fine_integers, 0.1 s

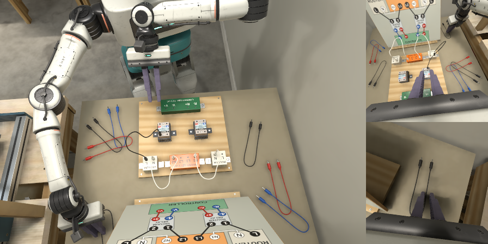R 687 -452 15, 34 -3 -94, -7 -100 0, 16. L 369 -108 240, 52 -17 -84, -30 -95 0, 19. Base. Camera 780 -145 930, -38 13 -91, 36 93 -2
68681,-45167,1541,30780,-1085,5492,1650,36902,-10769,23959,28948,-4420,8617,1863,0,0,0

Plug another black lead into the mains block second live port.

68693,-45172,1353,30776,-1083,5476,1408,36946,-10780,23948,28950,-4419,8609,1862,2,7,2
